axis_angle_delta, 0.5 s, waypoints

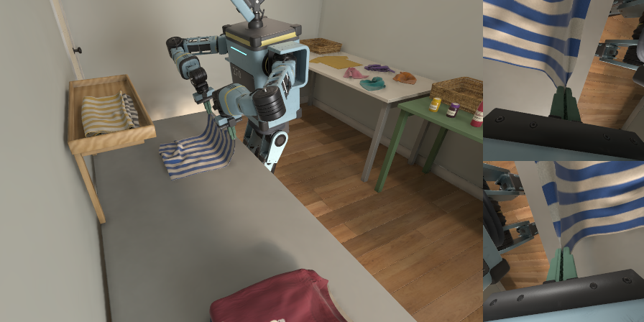R 231 -113 953, -22 0 -98, 98 1 -22, 2. L 232 205 955, -22 0 -98, -98 0 22, 2. Base. Camera 715 1285 1611, -36 -75 -56, -90 44 0

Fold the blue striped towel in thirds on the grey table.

right position: 0.9 -0.4 -5.0; rotation: -0.02 1.00 0.00 5.3; gripper: 0.1
left position: 0.9 -0.4 -5.0; rotation: -0.03 1.00 0.00 5.5; gripper: 0.1
base: 0.0 0.0 0.0
